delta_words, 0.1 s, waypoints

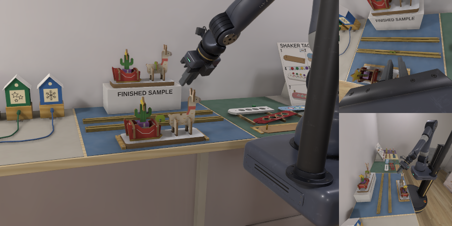R 58 199 1046, -42 75 52, 77 -1 64, 16. Base. Camera 371, 1 28 96, 100 -3 0

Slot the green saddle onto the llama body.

R left 10 down 8 away 23 tipaway 2 ccw 12 B500500501
